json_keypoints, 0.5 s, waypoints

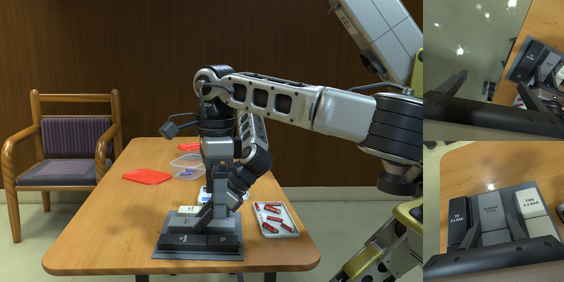R 524 -28 32, 63 -11 -77, -16 -99 0, 53. L 511 181 176, 0 0 -100, 0 -100 0, 110. Base. Camera 593 825 438, -11 -97 -23, -99 12 0
{"right": {"points": [447.6, -15.1, 124.0, 529.8, 8.2, 32.2, 517.8, -63.8, 32.1]}, "left": {"points": [511.2, 181.0, 296.1, 511.1, 116.0, 176.2, 511.1, 246.0, 176.1]}, "base": [0.0, 0.0, 0.000]}

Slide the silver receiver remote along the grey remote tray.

{"right": {"points": [444.4, -14.2, 124.2, 527.9, 16.8, 32.3, 513.2, -70.9, 32.4]}, "left": {"points": [511.0, 180.9, 296.6, 511.0, 115.8, 176.6, 511.0, 245.8, 176.5]}}
